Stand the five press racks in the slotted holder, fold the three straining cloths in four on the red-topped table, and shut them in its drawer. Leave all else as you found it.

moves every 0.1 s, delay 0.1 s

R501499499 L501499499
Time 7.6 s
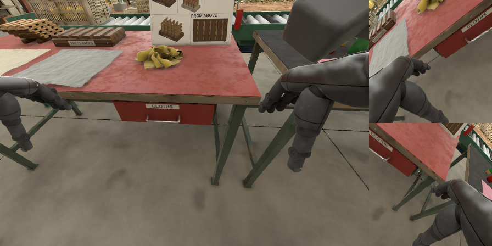C546 R536544288500600500506500600096t515488623i521606624m504606625r487607622l472604602e610514249 L421553304500600500494500400096t515512623i521394624m504394625r487393622l472396602e365546240 E504520

E510496
E536485
E568470
E596458
L500498499 E606453
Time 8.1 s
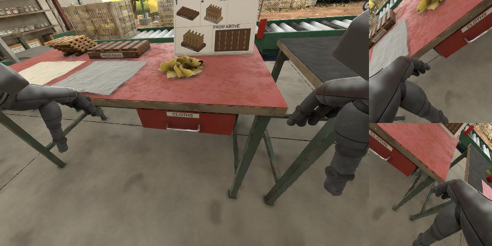C541 R545546280500600500522500598096t515488623i521606624m504606625r487607622l472604602e613516230 L435555314500600500478500402096t515512623i521394624m504394625r487393622l472396602e370548260 E514516

R500499499 E596458
E566471
hold
hold
hold
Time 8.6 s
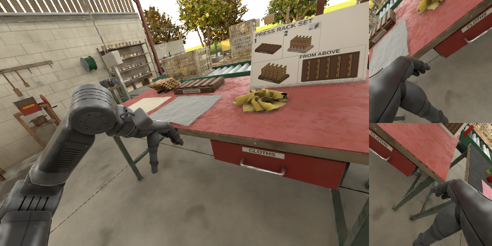C526 R561551257500600500556500583096t515488623i521606624m504606625r487607622l472604602e606521186 L471560330500600500444500417096t515512623i521394624m504394625r487393622l472396602e390553303 E537506

hold
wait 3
R500497498 L500497499
R499492498e500499502 L500492498e502497500
R499487498501500500500e500496502 L499486497501500500500e502492499
R499483497e498491500 L499482497e500486496
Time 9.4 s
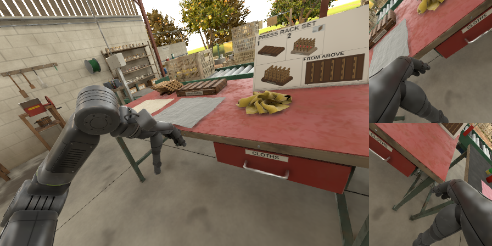C525 R562551257500600500557500582096t515488623i521606624m504606625r487607622l472604602e606523186 L473560331500600500443500418096t515512623i521394624m504394625r487393622l472396602e392555305 E537506

R499480497501500499500e497487498 L499480498501500500500e500482495
R500476498e496482497 L500476499e500477494
R500474499e495478495 L500473498e500474494
R500471499e494476495 L500470498500500499500e501472495
R500473498e494479496 L500472499e503477497
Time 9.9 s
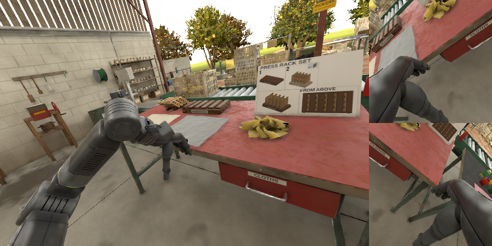C521 R568558265501600501559499581096t515488623i521606624m504606625r487607622l472604602e610533193 L481566340501600501441501419096t515512623i521394624m504394625r487393622l472396602e400563315 E537506

R501478499e496483497 L500477499e503481497
R501478500e495482496 L501478499e502480496
R500479499e495480495 L500479498e500478495
R499481498e495482495 L500481499e500480495
R500481498e496482495 L500481499e501481495
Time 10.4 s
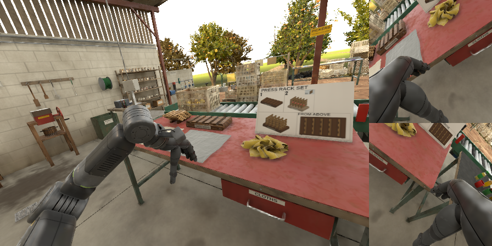C518 R575561272501600501560499580096t515488623i521606624m504606625r487607622l472604602e612537197 L488569348501600501440501420096t515512623i521394624m504394625r487393622l472396602e407566322 E537506

R500480499e495480495 L501479499e501479495
R500479499e495479495 L500479499e500478495
R500480499e495481496 L500480499e501480496
R500482499e496483496 L500481499e501481496
R500482499e496482496 L501481499e502481496
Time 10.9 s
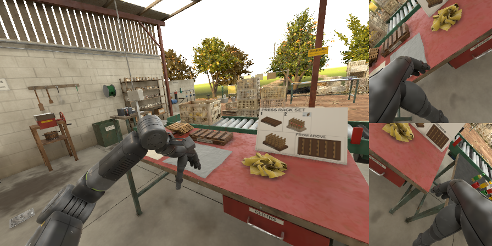C514 R580565279501600501560499580096t515488623i521606624m504606625r487607622l472604602e615541201 L495574356501600501440502420096t515512623i521394624m504394625r487393622l472396602e414570327 E537506

R501480499e495481496 L500480499e501480496
R501481499e496482496 L500481499e501481496
R500481499e496482497 L500481499e502482496
R500479499e495480497 L501478499e502479496
R500478499e495479496 L500478499e502478496
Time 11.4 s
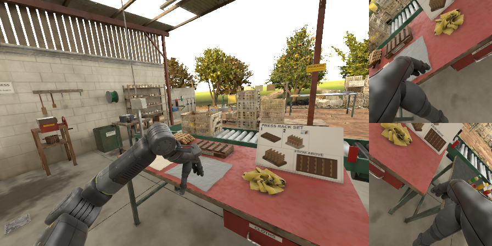C512 R586569286501600501561499579096t515488623i521606624m504606625r487607622l472604602e617545205 L500578363501600501439501421096t515512623i521394624m504394625r487393622l472396602e419573332 E537506

R501480499e496480497 L500480499500500501500e502480496
R501477499e496479497 L500478499e503479497
R501478499e496480498 L501478499e502479497
R500480499e496480498 L500479499e502480497
R500480500e496480498 L500479499e502481497
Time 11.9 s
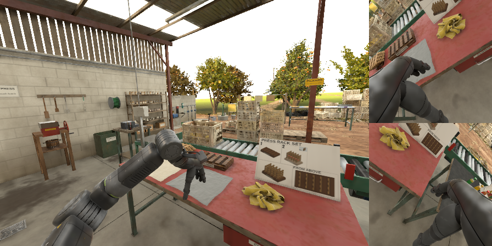C509 R591571291501600501561499579096t515488623i521606624m504606625r487607622l472604602e619547209 L505580369500600501439501421096t515512623i521394624m504394625r487393622l472396602e425575336 E537506

R500480499e497481498 L500480499e501481497
R500481499e497482499 L500481499e502482497
R500478499500500501500e497480499 L501478499e503480497
R500477499e497478499 L501477499e503479498
R501479499500500500500e497480499 L500478499500500500500e503480498
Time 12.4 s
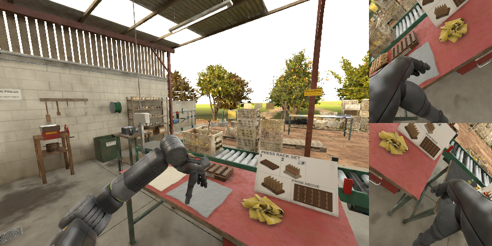C507 R594573296500600501561499579096t515488623i521606624m504606625r487607622l472604602e621549212 L509582374500600501439501421096t515512623i521394624m504394625r487393622l472396602e429578339 E537506

R501481499e498481500 L500480499e503482498
R501482499500500500500e498482499 L500482499e501482497
R500485499e499484499 L500486499500500500500e500485498
R500490499e499490500 L500490499e502491499
R500494498e500497501 L500493499e503497500
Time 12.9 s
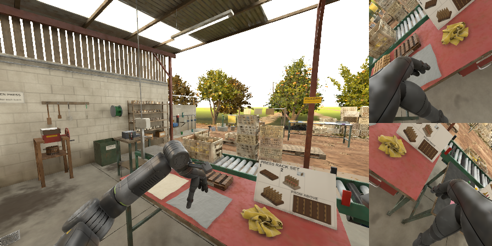C506 R597576299500600500561500579096t515488623i521606624m504606625r487607622l472604602e622551214 L511585377500600500439500421096t515512623i521394624m504394625r487393622l472396602e432580341 E537506

R500497498500500500500 Le503500500
L500498498
hold
hold
hold
E495508
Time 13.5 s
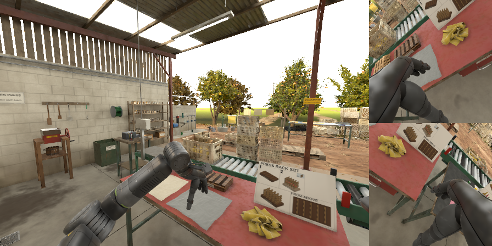C506 R597577299500600500561500579096t515488623i521606624m504606625r487607622l472604602e622551215 L512586377500600500439500421096t515512623i521394624m504394625r487393622l472396602e433581341 E537506

E480530
E458562
E435596
E417622
E408635
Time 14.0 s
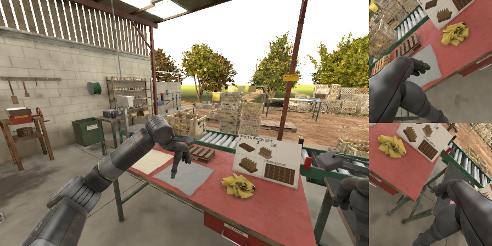C519 R585572313500600500549500587096t515488623i521606624m504606625r487607622l472604602e622546233 L490581377500600500451500413096t515512623i521394624m504394625r487393622l472396602e417575330 E529518

E410632
E421615
E442585
E466549
hold
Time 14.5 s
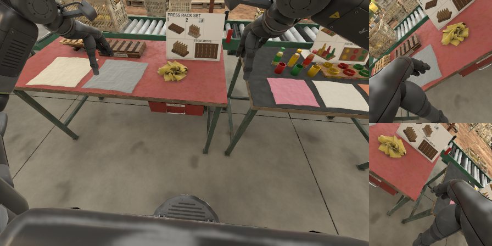C556 R538557349500600500506500600096t515488623i521606624m504606625r487607622l472604602e607532293 L424566364500600500494500400096t515512623i521394624m504394625r487393622l472396602e380561290 E503556

hold
hold
hold
hold
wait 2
B502503499
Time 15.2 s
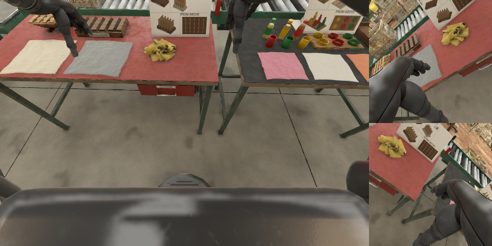C561 R532556352500600500500500600096t515488623i521606624m504606625r487607622l472604602e604531301 L417565361500600500500500400096t515512623i521394624m504394625r487393622l472396602e377560285 E500560

B506508497
B510514495
B514519494
B518525493
B521529491
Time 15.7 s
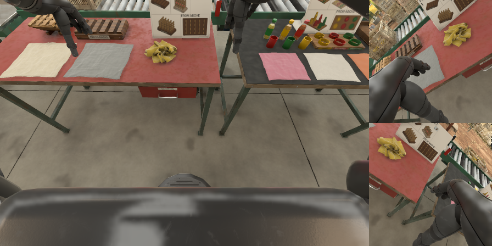C561 R532556352500600500500500600096t515488623i521606624m504606625r487607622l472604602e604531300 L417565362500600501500501400096t515512623i521394624m504394625r487393622l472396602e377560284 E500560

R498499501 B524533489
B527537488
B530541487
B533544486
B535548485
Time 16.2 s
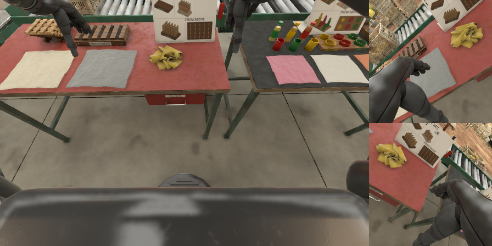C561 R532556352500600500500500600096t515488623i521606624m504606625r487607622l472604602e605531300 L417565362500600500500500400096t515512623i521394624m504394625r487393622l472396602e378560283 E500560

B537551484
B539553482
B541554482
B542557482
B542558482
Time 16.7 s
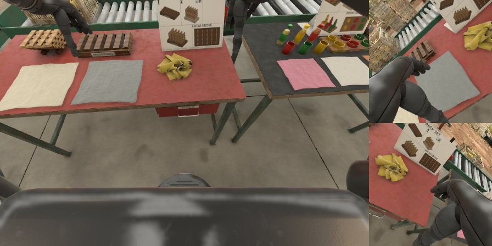C561 R532556352500600500500500600096t515488623i521606624m504606625r487607622l472604602e606531299 L417565362500600500500500400096t515512623i521394624m504394625r487393622l472396602e379560282 E500560

B543559481
B544558481
B544558481
B542557481
B542557481
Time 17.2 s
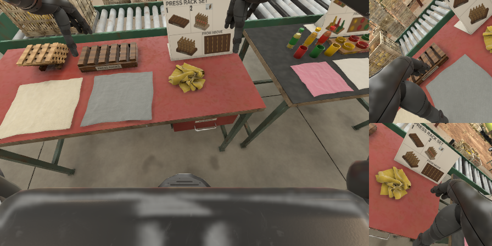C561 R532556352500600500500500600096t515488623i521606624m504606625r487607622l472604602e606531299 L417565362500600500500500400096t515512623i521394624m504394625r487393622l472396602e380560282 E500560

B540554483
B539553483
B537551484
B535547485
B532543486
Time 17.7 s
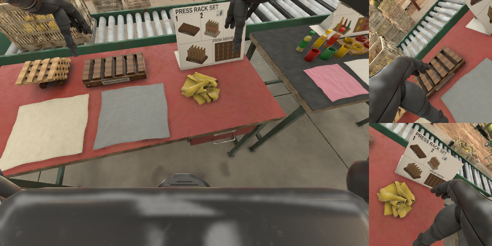C561 R532556352500600500500500600096t515488623i521606624m504606625r487607622l472604602e606531299 L417565361500600500500500400096t515512623i521394624m504394625r487393622l472396602e379560282 E500560

B529540487
B526536488
B524532490
B520528491
B516523493
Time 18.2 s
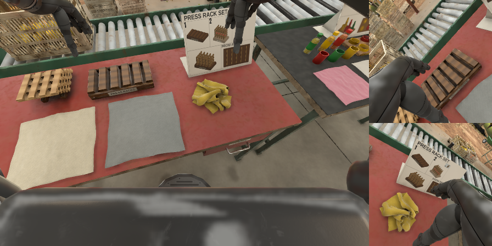C561 R532556352500600500500500600096t515488623i521606624m504606625r487607622l472604602e606531299 L417565361500600500500500400096t515512623i521394624m504394625r487393622l472396602e379560283 E500560

B513518494
B509513496
B505507498
hold
hold
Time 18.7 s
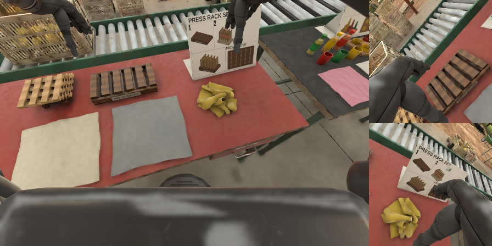C561 R532556352500600500500500600096t515488623i521606624m504606625r487607622l472604602e605531300 L418565361500600500500500400096t515512623i521394624m504394625r487393622l472396602e378560284 E500560

hold
hold
hold
E504500
E524497
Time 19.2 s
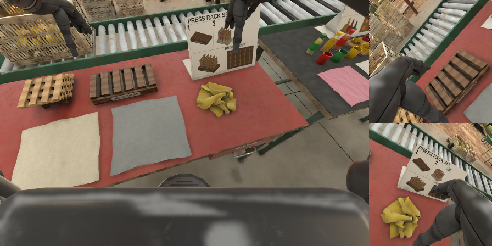C561 R532556352500600500500500600096t515488623i521606624m504606625r487607622l472604602e603531301 L417565362500600500500500400096t515512623i521394624m504394625r487393622l472396602e377560285 E500560

L502498498 E555492
E588486
E609483
E612482
E595485
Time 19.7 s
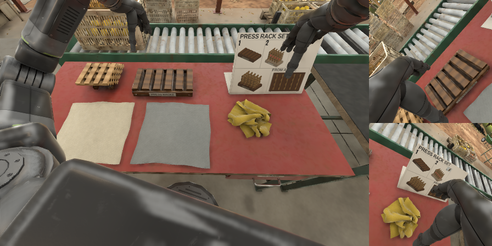C558 R573557330500600500537500593096t515488623i521606624m504606625r487607622l472604602e621532256 L470566381500600500463500407096t515512623i521394624m504394625r487393622l472396602e404561325 E521557

E561490
hold
hold
hold
hold
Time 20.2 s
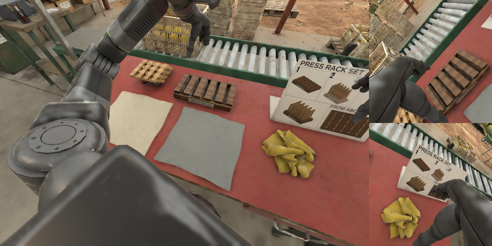C555 R597558306500600500561500580096t515488623i521606624m504606625r487607622l472604602e622533221 L511567383500600500439500421096t515512623i521394624m504394625r487393622l472396602e433562346 E537554

hold
R500499498
Lt500498501i500502501m500502500r500502500l500501501
L496500499501502501500t500493501i500507501m500508500r500508500l500505503
L492501498503505503500t500489501i500511501m500512500r500512500l500508504
L486503498504509505500t500488500i500513500m500512500r500512500l500508504
L482505498505512507500t500488500i500511500m500512500r500512500l501508504
L479506499506513508500t500488500i500512500m500512500r500512500l501507503
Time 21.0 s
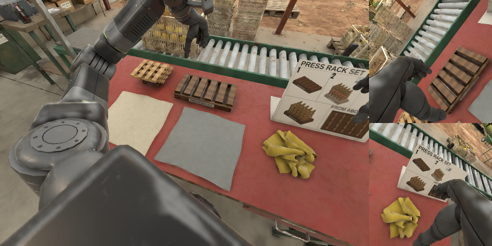C555 R597558305500600500561500579096t515488623i521606624m504606625r487607622l472604602e622533221 L507568383495600504432500427077t515500624i521408625m504407625r488406622l472404607e430562345 E537554

L479506499507513508500t500486500i500512500m500512500r500512500l501510502
L480507499506513508500t500487500i500512500m500512500r500512500l500512501
L481507500506513508500t500494500i500506500m500507500r500507500
L481508500506514508500t500491499i500505499m500503499r500506500l499508500
L480508499506514508500t500502500i500502500m500501500r500501500l499500500
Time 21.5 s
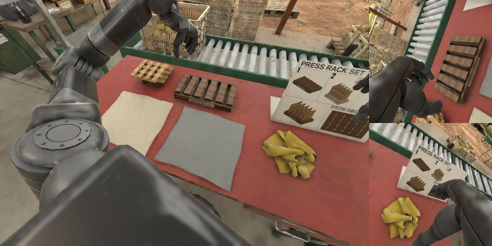C555 R597558305500600500561500579096t515488623i521606624m504606625r487607622l472604602e623533221 L496572384484597518417497444045t515483624i521423625m504423625r488423622l473420609e420561341 E537554

L480508500506513508500t500497500i500503500m500504500r500503500l500504500
L481508500506513508500t501490499i500506500m500504500
L481508500506513508500t500499500i500501500m500501500l500501500
L481508500506513508500t500495500i500503500m500502500l500501500
L482509501506513508500t499504500i500498500m500501500
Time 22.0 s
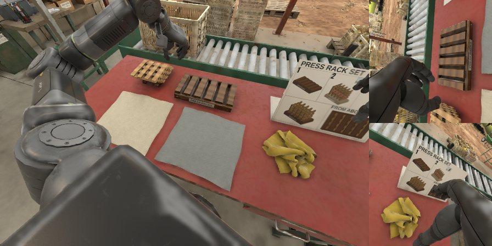C555 R597558305500600500561500579096t515488623i521606624m504606625r487607622l472604602e623533221 L486577385477591533407489465035t516477624i521428625m504426625r488426622l472423609e410559336 E537554

L482509501506513508500t499502500m500501500
L482509501506513508500
L482510501506513508500
L482510501506513508500
L482510502506513508500
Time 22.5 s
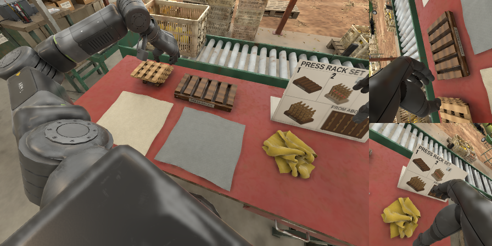C555 R597558305500600500561500579096t515488623i521606624m504606625r487607622l472604602e623533221 L477582387474583549404478485037t515479624i521427625m504427625r488426622l472424609e401554329 E537554

L482510502506513508500
L483511502506513508500
L483510502506513508500
L483511502506513508500
L483511502506514507500
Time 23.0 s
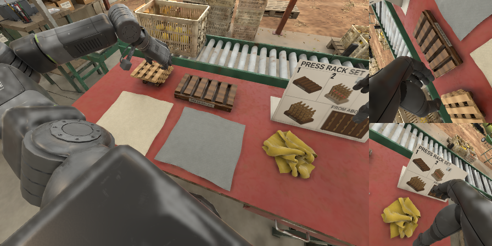C555 R597558305500600500561500579096t515488623i521606624m504606625r487607622l472604602e623533221 L467588389475574563407465505037t515479624i521427625m504427625r488426622l472424609e394547322 E537554

L483511503506514508500
L483511504506513508500
L484512504507512508500
L484512504508511509500
L484512503508511510500
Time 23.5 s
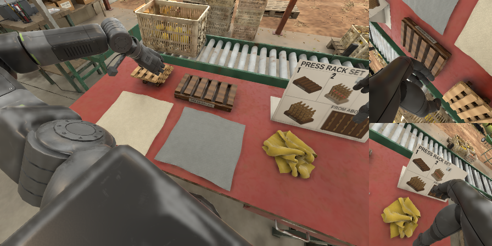C555 R597558305500600500561500579096t515488623i521606624m504606625r487607622l472604602e623533221 L459594392482562576415451520037t515479624i521427625m504427625r488426622l472424609e390540315 E537554

L485512504508510510500
L485513504508510510500
L485514505508510510500
L485514505509510510500
L485514506509510510500
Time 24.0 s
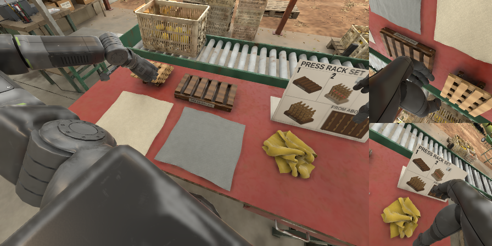C555 R597558305500600500561500579096t515488623i521606624m504606625r487607622l472604602e623533221 L451600395487548587430433526037t515479624i521427625m504427625r488426622l472424609e388536312 E537554

L485514506509510511500
L485515506508510511500
L486515507508510510500
L486516507509510510500
L487515508509509510500
